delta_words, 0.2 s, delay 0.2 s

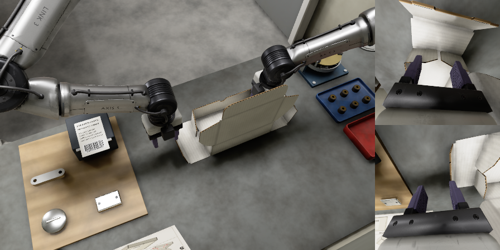R -50 777 437, 2 100 -4, 91 0 42, 50. L 253 795 574, 0 100 0, 42 0 -91, 64. Base. Camera 866, 2 85 52, 100 -2 0

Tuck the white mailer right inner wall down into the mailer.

R left 12 down 64 near 5 tipaway 2 tipleft 1 L down 12 away 1 tipaway 0 open 3 B500500500
